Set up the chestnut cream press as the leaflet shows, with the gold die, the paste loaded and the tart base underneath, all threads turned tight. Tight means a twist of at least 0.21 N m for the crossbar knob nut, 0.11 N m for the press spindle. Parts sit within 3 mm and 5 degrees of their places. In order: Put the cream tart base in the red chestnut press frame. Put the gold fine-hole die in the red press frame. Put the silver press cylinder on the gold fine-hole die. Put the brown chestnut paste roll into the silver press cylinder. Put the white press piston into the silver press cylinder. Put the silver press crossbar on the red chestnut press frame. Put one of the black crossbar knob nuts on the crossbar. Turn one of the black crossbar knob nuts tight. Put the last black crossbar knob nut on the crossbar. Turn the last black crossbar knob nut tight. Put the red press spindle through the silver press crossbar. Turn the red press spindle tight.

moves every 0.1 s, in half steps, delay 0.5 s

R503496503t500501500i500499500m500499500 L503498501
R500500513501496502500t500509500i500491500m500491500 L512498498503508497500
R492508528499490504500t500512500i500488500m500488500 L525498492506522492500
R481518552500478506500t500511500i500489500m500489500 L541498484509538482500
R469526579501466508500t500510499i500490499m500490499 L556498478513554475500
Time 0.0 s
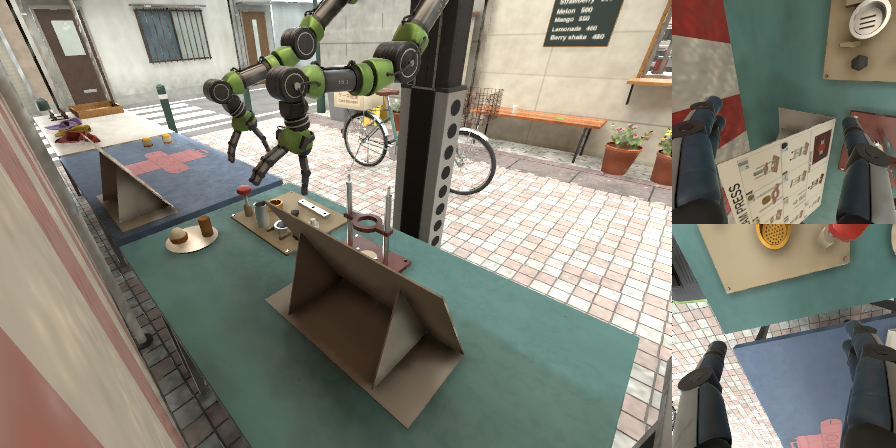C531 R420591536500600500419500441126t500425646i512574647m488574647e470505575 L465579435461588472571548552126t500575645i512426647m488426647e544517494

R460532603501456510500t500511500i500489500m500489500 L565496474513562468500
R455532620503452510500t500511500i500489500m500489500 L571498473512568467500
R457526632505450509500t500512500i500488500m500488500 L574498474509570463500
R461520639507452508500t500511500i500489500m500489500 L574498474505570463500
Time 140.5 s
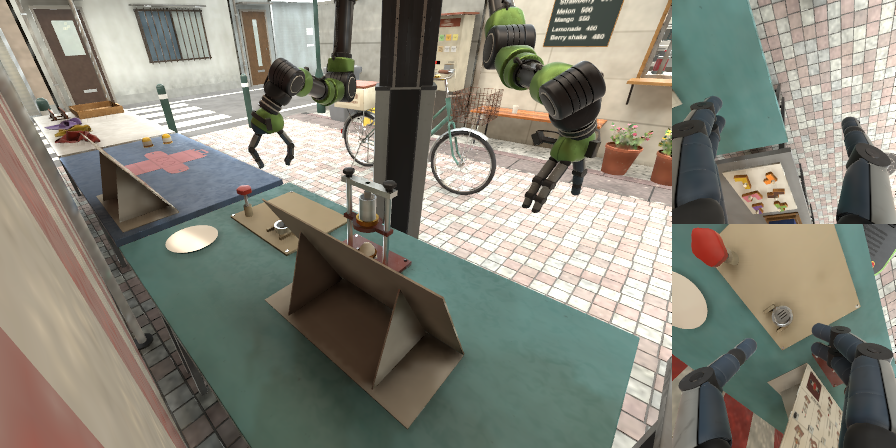C531 R451580479502600500596498528060t500461645i512538646m488538646e505540560 L620580408500600500591500542126t500575645i512426647m488426647e614510485

R441546538
R466538524
R483524514
hold
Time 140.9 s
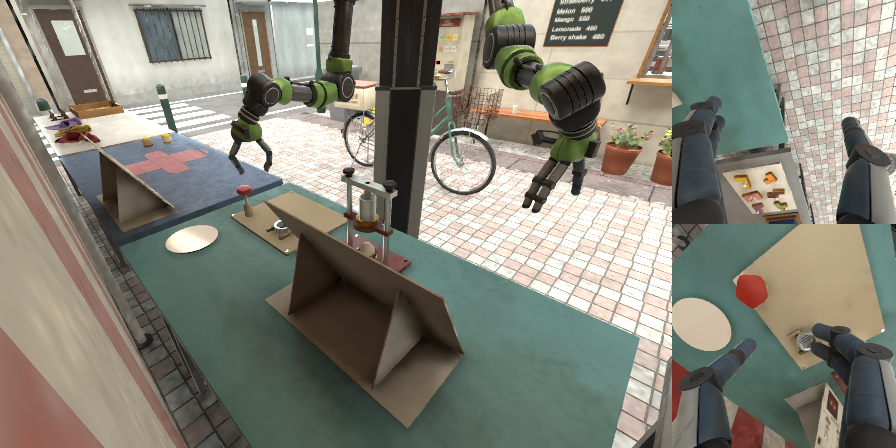C531 R431589491502600500596498528060t500461645i512538646m488538646e502540562 L620580407500600500591500542126t500575645i512426647m488426647e614510485

R499504503
hold
hold
hold
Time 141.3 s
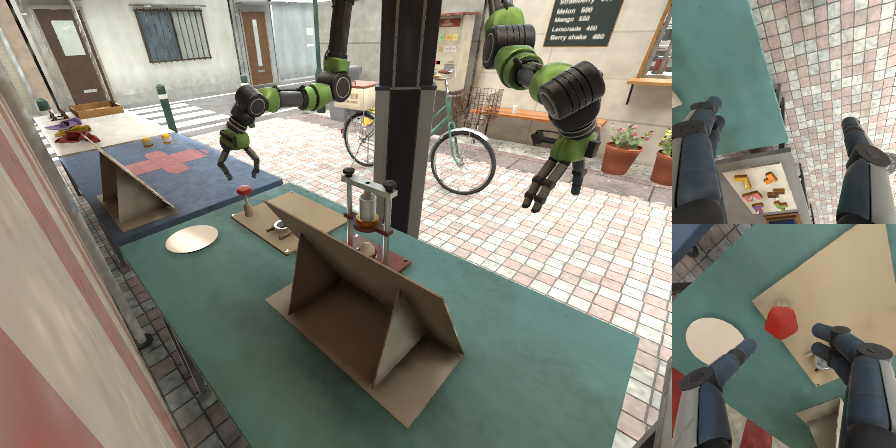C531 R420596498500600500596500528060t500461645i512538646m488538646e500540563 L620580408500600500591500542126t500575645i512426647m488426647e614510485

R503512501
R503528501
R503540501
R503546501
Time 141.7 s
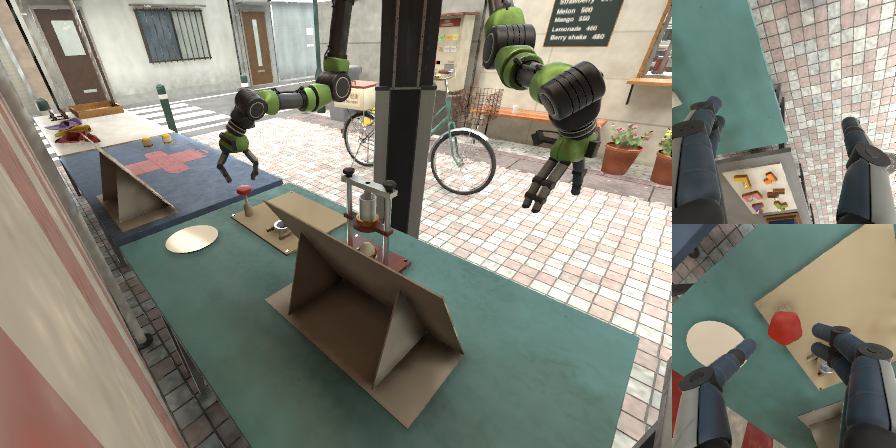C531 R419598498500600500596500528060t500461645i512538646m488538646e499540563 L620580407500600500591500542126t500575645i512426647m488426647e614510485

R503544503
R503540503500500500500
R501526504
R501514502
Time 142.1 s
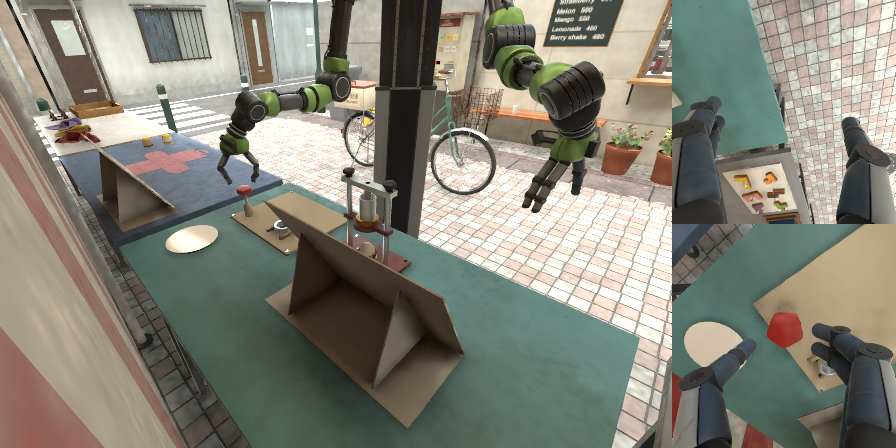C531 R419601498500600500596500528060t500461645i512538646m488538646e499540563 L620580407500600500591500542126t500575645i512426647m488426647e614510485

hold
hold
hold
Rt500504500i500496500m500496500
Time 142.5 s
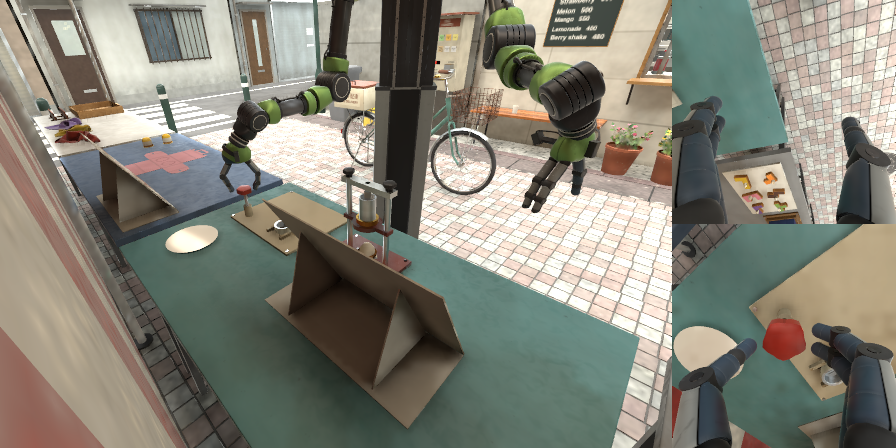C531 R419608498500600500596500528060t500461645i512538646m488538646e499540562 L620580407500600500591500542126t500575645i512426647m488426647e614510485

Rt500505500i500495500m500495500
Rt500505500
Rt500505500i500495500m500495500
Rt500505500i500495500m500495500
Rt500505500i500495500
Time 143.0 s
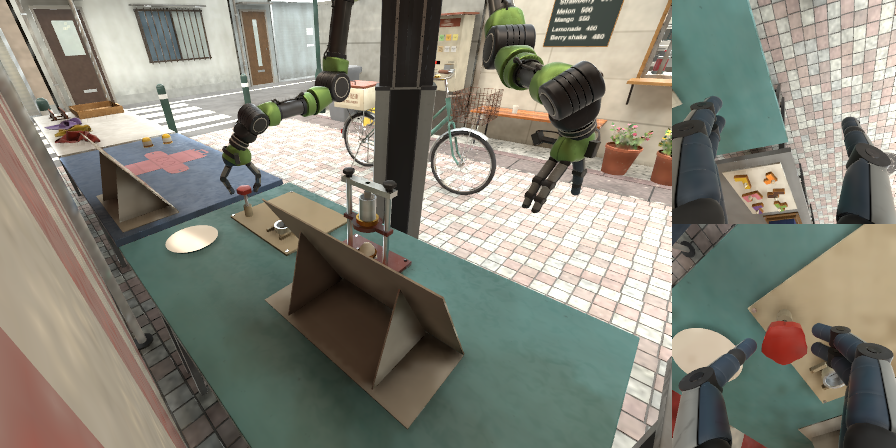C531 R419609498500600500596500528060t500461645i512538646m488538646e499540562 L620580407500600500591500542126t500575645i512426647m488426647e614510485

Rt500505500i500495500m500495500
Rt500499500i500499500m500495500
Rt500504499i500497500m500497500
Rt500510498i500494499m500494499
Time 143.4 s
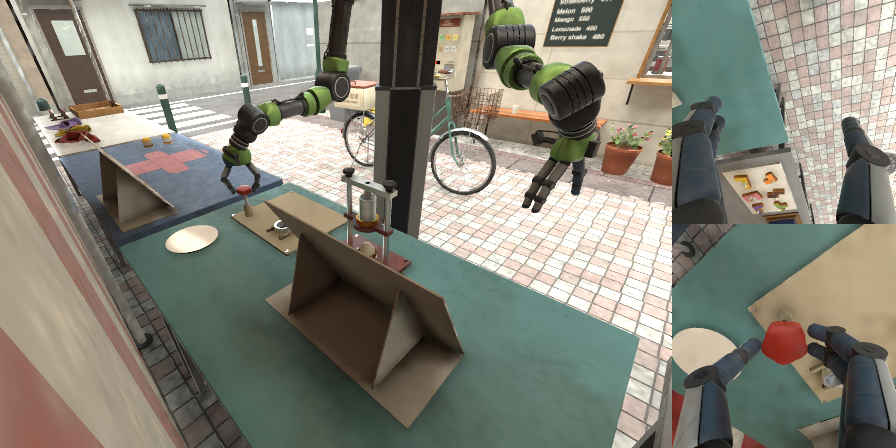C531 R419609498500600500596500528049t500467645i512533646m488532646e499540562 L620580407500600500591500542126t500575645i512426647m488426647e614510485

R501496502t500515496i500490498m500492498
R501480502
R501458502t500514496i500489497m500489497
R501434502t500513497
R503418501500498500500
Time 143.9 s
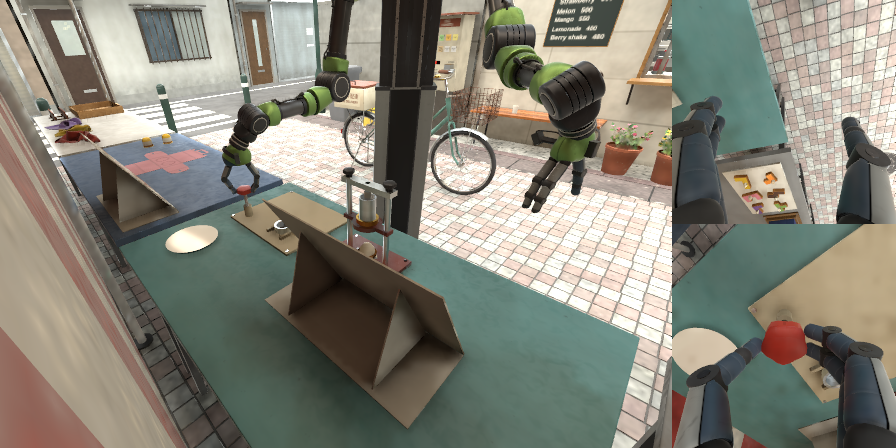C531 R419609498500600500596500528044t500468646i512530647m488529647e499540562 L620580407500600500591500542126t500575645i512426647m488426647e614510485

R510416492500490500500
R522418478501480497500
R544422454501472497500
R566422430502468499500
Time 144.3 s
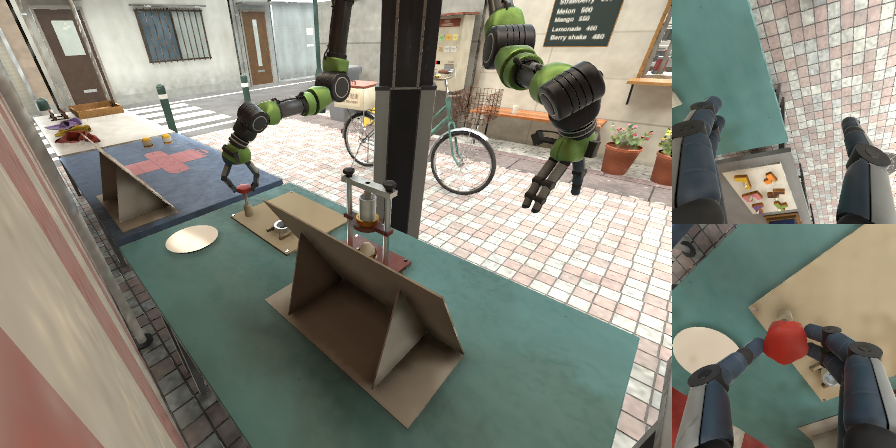C531 R419607498500600500596500528041t500471645i512530647m488529647e499540562 L620580407500600500591500542126t500575645i512426647m488426647e614510485

R583426414500466500500
R594428406500468500500
R601432404498472501500
R603434403498474501500
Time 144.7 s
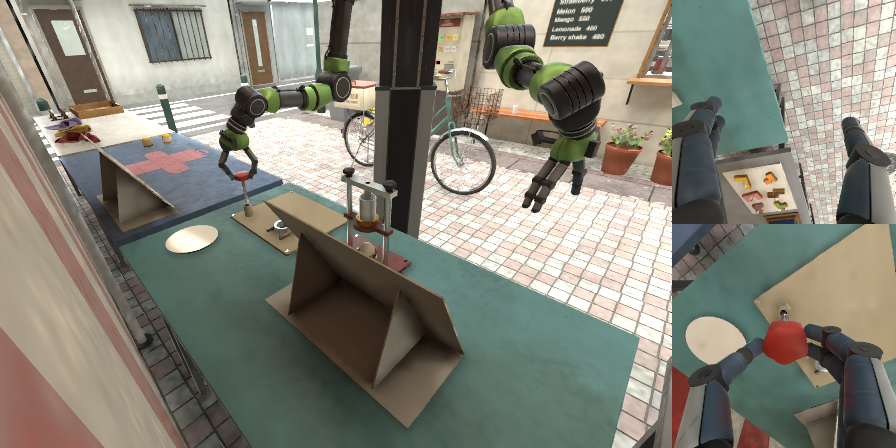C531 R420595497500600500595500532041t500471645i512529646m488529646e500540563 L620580408500600500591500542126t500575645i512426647m488426647e614510485

R606436405496474501500
R607438404496476501500
R611440407496476501500
R613440408496476501500
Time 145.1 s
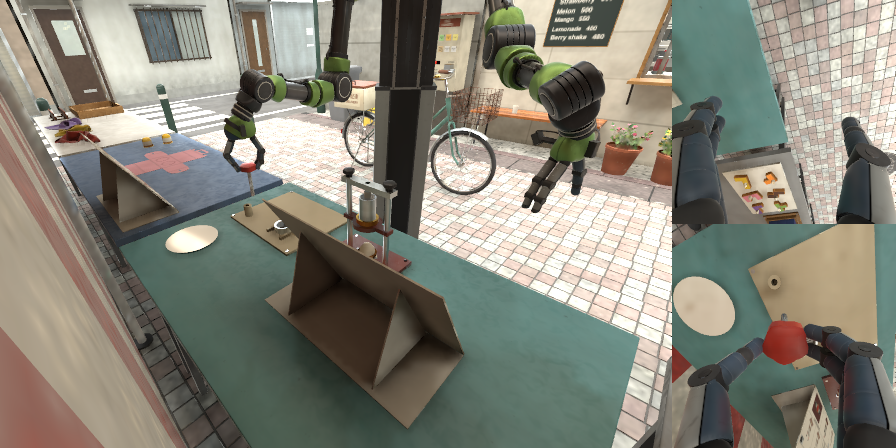C531 R431583485500600501588500548041t500471645i512529646m488529646e501539560 L620580407500600500591500542126t500575645i512426647m488426647e614510485

R617440413496476501500
R619440415496476501500
R621442420496476501500
R624442422496476501500
